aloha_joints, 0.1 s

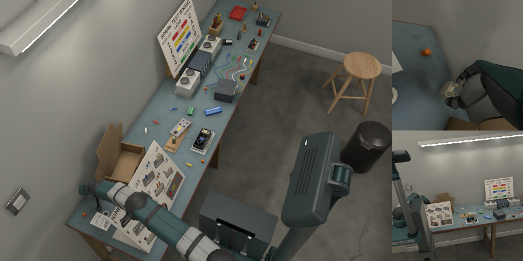R joints 104 88 46 7 -35, -121 -716 43, -37 -3 -93, 24 -97 -6, 30, tips 15 16 124, 16 78 125, 6 43 74. Torso joints 791. Base. Camera 329 49 1614, -52 -24 -82, -41 91 0
[1.809, 1.532, 0.811, 0.121, -0.617, 0.31, 0.015, 0.016, 0.124, 0.016, 0.078, 0.125, 0.006, 0.043, 0.074, 0.791, 0.000, 0.000, 0.000]

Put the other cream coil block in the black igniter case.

[1.809, 1.531, 0.812, 0.122, -0.617, 0.30, 0.015, 0.019, 0.124, 0.015, 0.076, 0.125, 0.006, 0.043, 0.074, 0.791, 0.000, 0.000, 0.000]
